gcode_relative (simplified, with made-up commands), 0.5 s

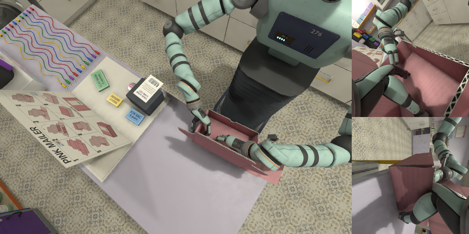R 541 -105 874, 67 12 -74, -12 99 6, 32, tips 13 17 105, 18 61 106, 4 61 106. L 504 25 862, 1 -2 -100, -9 100 -2, 81, tips 12 11 103, 18 -89 104, 3 -92 104. Base. Camera 698 -23 1591, -21 -26 -94, -61 79 -9

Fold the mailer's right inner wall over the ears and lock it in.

T1 G91 G1 X0.1 Y-1.8 Z-0.5 A0.0 B0.0 C0.0 S31.8
T2 G91 G1 X0.1 Y0.5 Z-0.2 A0.0 B0.0 C0.0 S80.2
T2 M100 (thumb) 0.0 1.0 -0.5
T2 M100 (middle) 0.6 2.0 0.2
